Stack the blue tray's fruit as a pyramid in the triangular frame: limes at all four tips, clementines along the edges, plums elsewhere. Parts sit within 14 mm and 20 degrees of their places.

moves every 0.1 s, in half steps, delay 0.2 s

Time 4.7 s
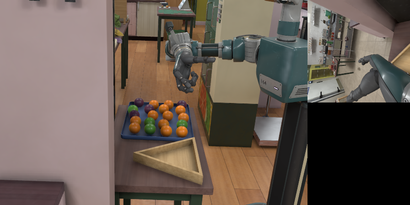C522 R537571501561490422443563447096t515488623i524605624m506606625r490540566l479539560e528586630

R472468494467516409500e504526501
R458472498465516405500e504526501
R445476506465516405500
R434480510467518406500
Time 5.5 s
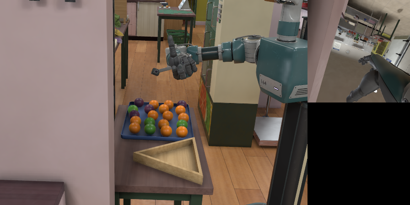C522 R514557502467423446518551416096t515488623i524605624m506606625r490540566l479539560e529593630

R463504502500520454500e494478485
R473508499506518459500e494476485
R480514497512516461500e495476481
R486524495517514462500e495474484
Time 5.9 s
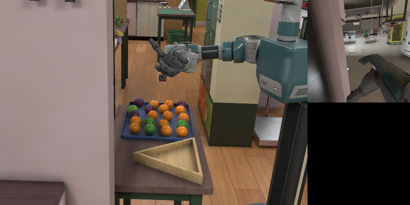C522 R502558504432440457522539411096t515488623i524605624m506606625r490540566l479539560e528590626

R490534500519514462500e496476489
R491546505523514460500e497480488
R490554510525514458500e497484490
R487562517527514455500e499490492
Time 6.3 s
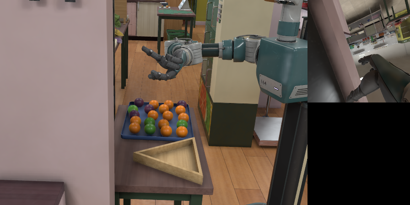C522 R498564504416463460523543413096t515488623i524605624m506606625r490540566l479539560e527585623

R485572526528516454500e499496494
R487578536528518451500e500498497
R489584544529518446500e500502500
R492582549527518445500e501510506
